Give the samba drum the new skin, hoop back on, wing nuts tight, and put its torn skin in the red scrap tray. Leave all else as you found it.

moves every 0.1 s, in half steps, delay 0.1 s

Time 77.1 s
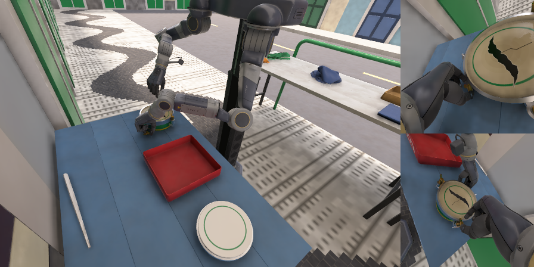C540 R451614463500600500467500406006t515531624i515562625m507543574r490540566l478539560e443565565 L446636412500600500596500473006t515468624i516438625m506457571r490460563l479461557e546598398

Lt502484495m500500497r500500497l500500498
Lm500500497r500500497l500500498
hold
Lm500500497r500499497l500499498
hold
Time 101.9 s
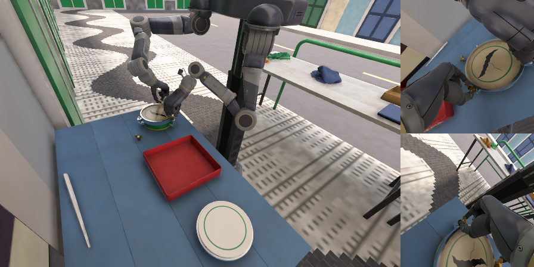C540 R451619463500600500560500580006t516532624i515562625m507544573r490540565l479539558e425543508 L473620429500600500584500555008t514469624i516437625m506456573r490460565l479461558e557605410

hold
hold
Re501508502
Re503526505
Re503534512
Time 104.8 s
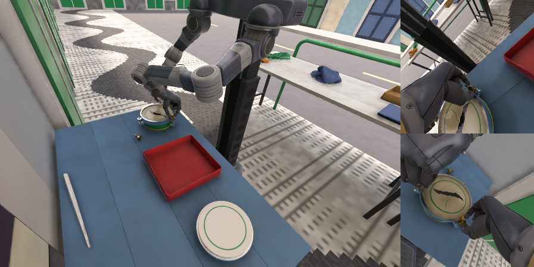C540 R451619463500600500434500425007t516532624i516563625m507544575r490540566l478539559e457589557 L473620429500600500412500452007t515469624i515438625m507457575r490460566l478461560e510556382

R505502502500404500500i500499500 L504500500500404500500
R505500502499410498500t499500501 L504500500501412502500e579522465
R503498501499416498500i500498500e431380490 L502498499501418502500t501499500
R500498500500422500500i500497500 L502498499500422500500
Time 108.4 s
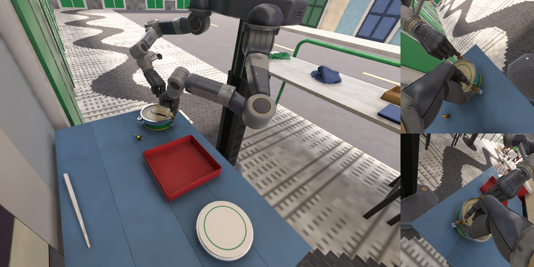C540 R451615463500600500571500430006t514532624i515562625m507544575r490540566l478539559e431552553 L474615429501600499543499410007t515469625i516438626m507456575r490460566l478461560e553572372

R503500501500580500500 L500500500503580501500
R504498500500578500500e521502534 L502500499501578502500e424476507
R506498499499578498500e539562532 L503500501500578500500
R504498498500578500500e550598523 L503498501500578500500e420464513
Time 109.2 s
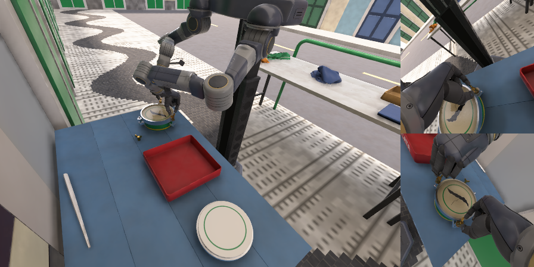C540 R452615463501600500453500412006t514532624i516562625m507544575r490540566l478539559e447572565 L473615429500600500425500434007t515469625i516438626m507456575r490460566l478461560e519560377

R503500501501582502500 L502498499500580500500e435430531
R504500503501538502500 L502498499500534500500
hold
hold
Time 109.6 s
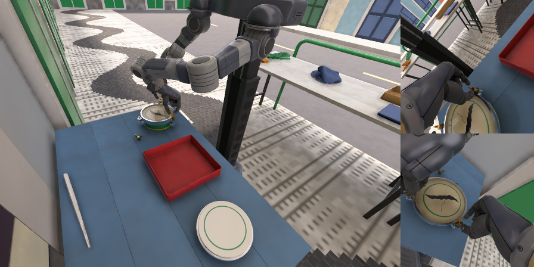C540 R451614463500600499418499443006t514532624i516562625m507544575r490540566l478539559e453589551 L473614429500600500403500474007t515469625i516438626m507456575r490460566l478461560e506549383

hold
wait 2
R502500499 L502498499
R503500496
L502498499
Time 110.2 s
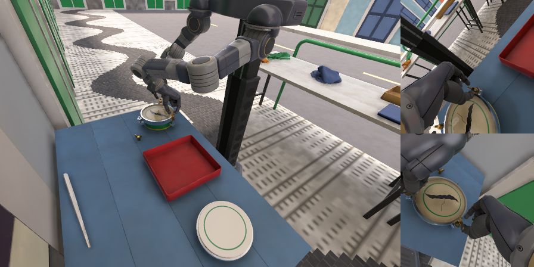C540 R451615463500600500418500442006t514532624i516562625m507544575r490540566l478539559e453589551 L473615429500600500404500473007t515469625i516438626m507456575r490460566l478461560e506549383

hold
hold
R504518500500484500500 L503518501500486500500
R507534501500462500500 L505532502500464500500e521522488
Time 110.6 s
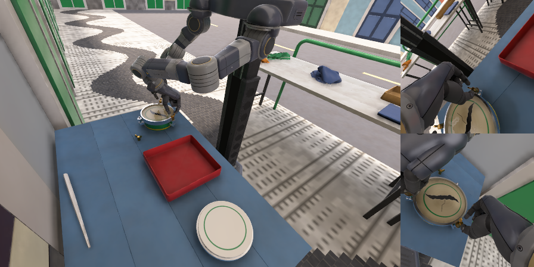C540 R452615463500600500419500441006t514532624i516562625m507544575r490540566l478539559e452589550 L473615429500600500404500472007t515469625i516438626m507456575r490460566l478461560e506549383

R505524502500432500500 L504524500500432500500e545524470
R507508501500408500500 L504508500501408502500e567522455
R507500501500406500500 L503500501501406502500e576522455
R504498500499412498500 L502498499500414500500
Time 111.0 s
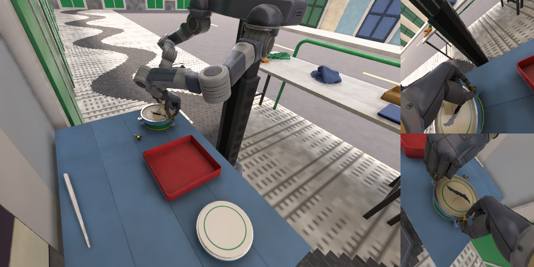C540 R452620463499600501462500407007t515531624i515564625m507544575r490540566l478539559e447574563 L474619429500600500433500426007t514469625i516438626m507456575r490460566l478461560e515554377

R503498501499420498500i500498500e441370488 L502500499500420500500e571514469
R502498499499430498500 L503500501500430500500t501499499i499500499
R502498499500436500500 L503498501500436500500
R499498498498438501500e484488476 L503500501501436502500e563508484
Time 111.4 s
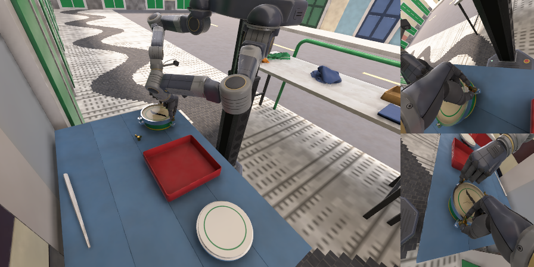C540 R453620463500600501513501401007t515531624i515563626m507544575r490540566l478539559e434546562 L474619429500600500478500402007t514469625i516438626m507456575r490460566l478461560e531557370

R500498500497430499500e505562487 L502500499501428502500
R504498500499416498500i500498499e502582472 L502498499500418500500i500501500
R505498502499410498500 L502498499500412500500t502499500
R504498500500412500500e475516428 L504500498500414500500e554494492
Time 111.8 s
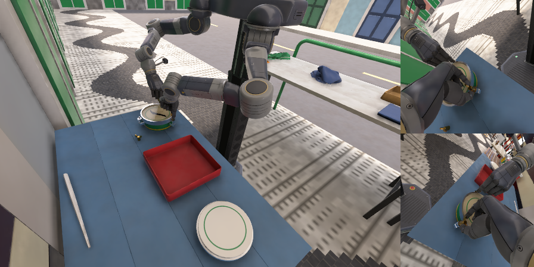C540 R452620463500600500569500427008t516530624i515562625m507544575r490540566l478539559e432552557 L474619429500600499540499408007t514469624i515437625m507456575r490460566l478461560e545557366

R504498498500414500500i500498500 L504500500500416500500e553538510
R504498498500414500500 L504500503500416500500e552582531
R503498501500416500500t498502500 L501500502500416500500i499502500
R503500501500414500500e483488413 L501500502500412500500
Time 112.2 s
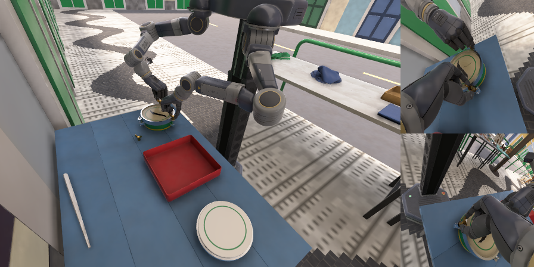C540 R452619463500600500599500484008t516530625i515561626m507544575r490540566l478539559e427554540 L474619429500600500587500450007t515469624i515437625m507456575r490460566l478461560e558565368

R503500501499404503500e486476400 L501500502498402501500
R503500501499394503500t497504499i500500499e492466393 L500500500497394499500t502499501
R502500499501390502500i500501500 L500500500499390498500
R502494499501408502500e506474418 L503494501500408500500t502498500i499500500
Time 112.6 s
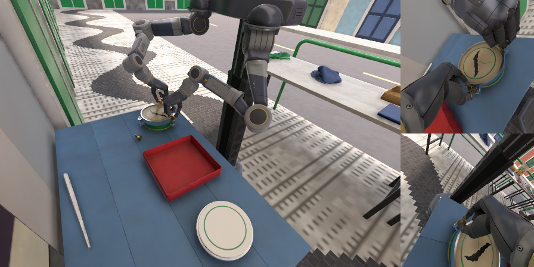C540 R452619463500600500584500555007t516531625i516561625m507544575r490540566l478539559e424549520 L473619429500600500598500522008t514471625i515438625m507456575r490460566l478461560e558585381

R503478501500464500500 L505478502497464499500i500499500
R504468503500524500500 L504470503496522497500t503497499
R502478504501572502500t497502499e492502559 L501480502497570499500t502497499
R501494502501598502500t500499500e496520586 L503496501499598498500t499500500
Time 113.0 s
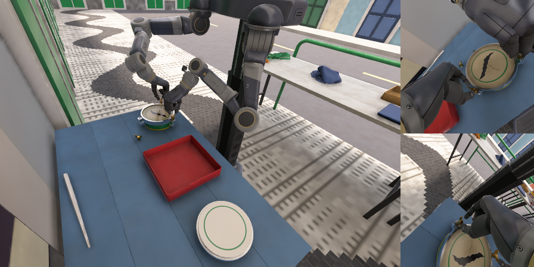C540 R453615463501600500577500564005t513533624i515562625m507544575r490540566l478539559e424545513 L473614429500600500594500534006t517468624i515438625m507456575r490460566l478461560e551593389

R500500500500606500500t502498500 L505502502499606498500
R500500500498604501500 L504502500502604499500
R501498502498598501500e517516598 L502500499502600499500e499416447
R502498504500592500500 L500498500502594499500
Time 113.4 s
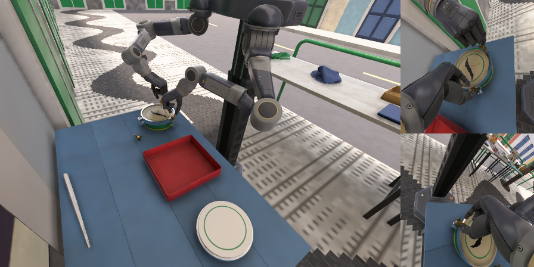C540 R452615463500600500600500491006t515531624i515562625m507544575r490540566l478539559e425551533 L474615429501600499591499458007t515469625i515438625m507456575r490460566l478461560e560576373

R502500504500590500500e526502587 L500498500503592501500
R501500502500592500500 L500498500503594501500
R501498502500590500500e527486571 L501498502501590502500
R503498501498582501500 L501498502501582502500
